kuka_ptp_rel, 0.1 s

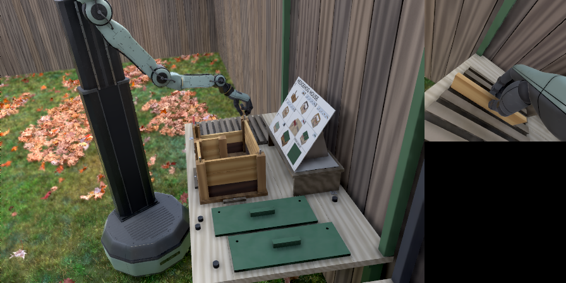R joints -78 28 51 -20 -42 31, 251 663 81, 3 5 -100, 54 84 6, 6, tips 20 45 148, 31 70 150, 9 70 149, -13 48 75. Torso joints 795. Base. Camera 1602 -486 897, -72 48 -49, 60 80 -9

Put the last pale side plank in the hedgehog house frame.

PTP_REL {A1 0.06, A2 -1.85, A3 5.07, A4 -1.56, A5 -4.23, A6 2.89}
GRIP(0.0)
SET_ring({ring_x 0.0, ring_y 0.5, ring_z -1.8})
